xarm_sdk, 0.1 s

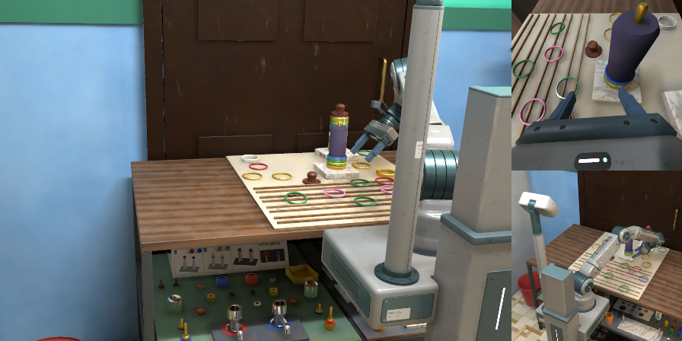R 650 -89 88, -11 70 -71, 99 16 1, 80. Base. Camera -997 682 599, 92 -23 -31, -23 -97 3
arm.set_servo_cartesian([649.5, -89.2, 87.6, 179.1, -44.8, 99.9])
arm.set_gripper_position(620)
base.move(0.0, 0.0, 0.0)

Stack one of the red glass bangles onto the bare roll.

arm.set_servo_cartesian([602.2, -118.5, 88.0, 179.8, -44.9, 106.4])
